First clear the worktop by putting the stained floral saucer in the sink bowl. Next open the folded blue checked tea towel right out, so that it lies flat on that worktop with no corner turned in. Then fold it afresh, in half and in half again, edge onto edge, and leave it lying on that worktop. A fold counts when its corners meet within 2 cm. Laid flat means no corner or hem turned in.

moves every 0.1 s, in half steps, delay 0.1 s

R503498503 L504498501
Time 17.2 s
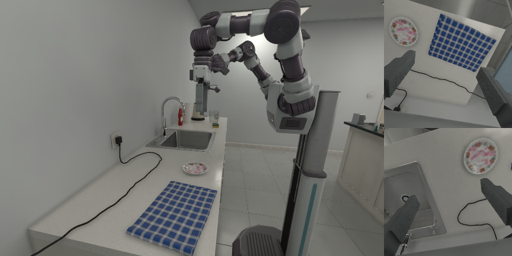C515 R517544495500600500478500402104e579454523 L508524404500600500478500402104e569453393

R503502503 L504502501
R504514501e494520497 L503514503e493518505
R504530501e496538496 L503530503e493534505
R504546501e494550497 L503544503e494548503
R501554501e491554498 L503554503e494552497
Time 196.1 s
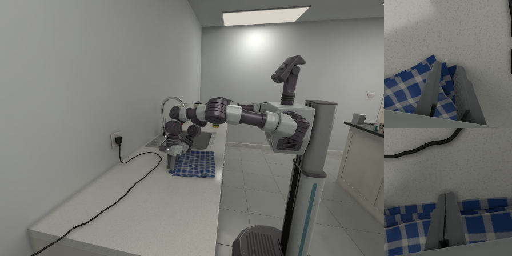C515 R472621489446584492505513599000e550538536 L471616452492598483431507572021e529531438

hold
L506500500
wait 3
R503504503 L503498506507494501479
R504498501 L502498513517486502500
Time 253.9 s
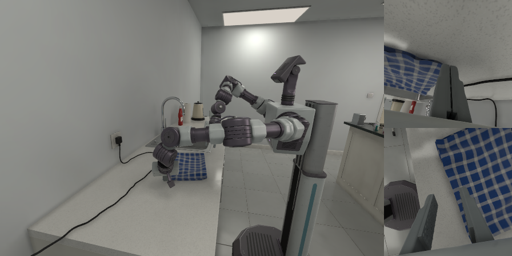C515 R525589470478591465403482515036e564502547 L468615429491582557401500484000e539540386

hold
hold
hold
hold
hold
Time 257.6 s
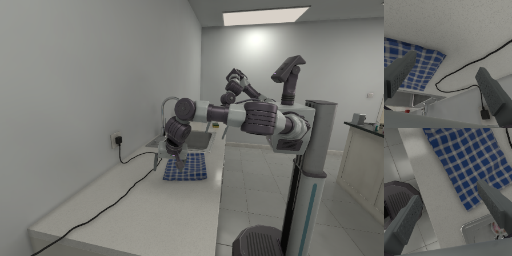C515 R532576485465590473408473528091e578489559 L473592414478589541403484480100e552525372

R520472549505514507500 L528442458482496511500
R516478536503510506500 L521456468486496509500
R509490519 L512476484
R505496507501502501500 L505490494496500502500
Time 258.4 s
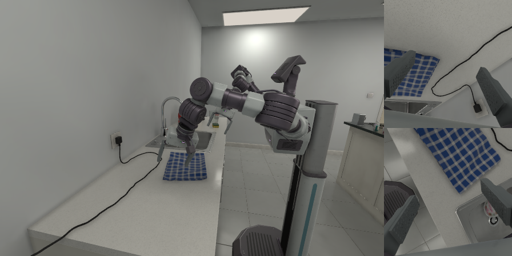C515 R537570496457588481414466537104e586484564 L480577402467591525406472481103e561519366

hold
hold
hold
hold
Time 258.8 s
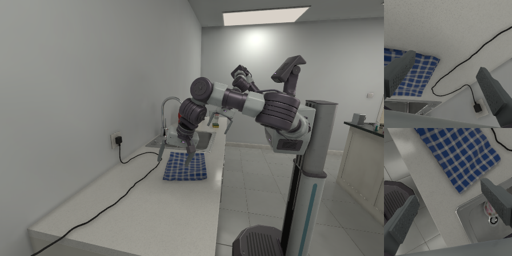C515 R537570496457588481414466537104e587484564 L480577402467591525406472481103e561519366

hold
hold
hold
hold
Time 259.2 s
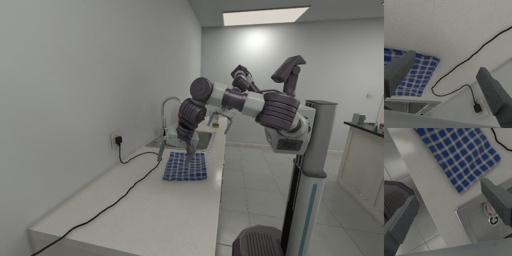C515 R537570496457588481414466537104e587484564 L480577402467591525406472481103e561519366

hold
hold
hold
hold
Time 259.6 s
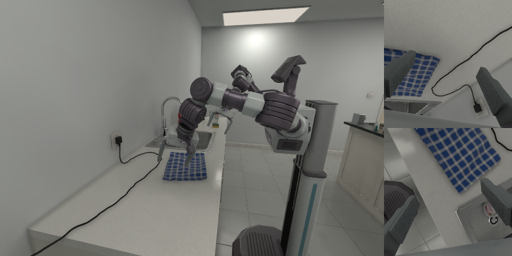C515 R537570496457588481414466537104e587484564 L480577402467591525406472481103e561519366

done
